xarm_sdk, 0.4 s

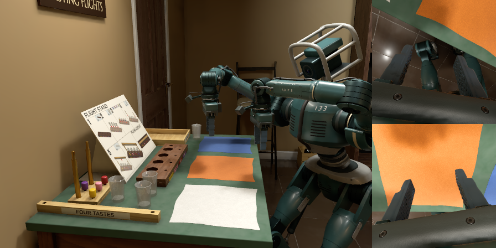R 481 -176 148, -1 0 -100, -44 -90 0, 60. L 396 22 131, -1 0 -100, -43 -90 0, 60. Base. Camera 1167 835 488, -48 -84 -25, -87 50 -3
right.set_servo_cartesian([481.2, -176.3, 148.3, 179.8, 0.6, -25.9])
right.set_gripper_position(462)
left.set_servo_cartesian([396.2, 22.4, 131.3, 179.9, 0.4, -25.6])
left.set_gripper_position(467)
base.move(0.0, 0.0, 0.0)

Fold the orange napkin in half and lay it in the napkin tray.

right.set_servo_cartesian([526.3, -186.3, 117.8, 180.0, 0.4, -38.1])
right.set_gripper_position(353)
left.set_servo_cartesian([390.5, -57.4, 114.8, 179.7, 0.2, -37.9])
left.set_gripper_position(351)
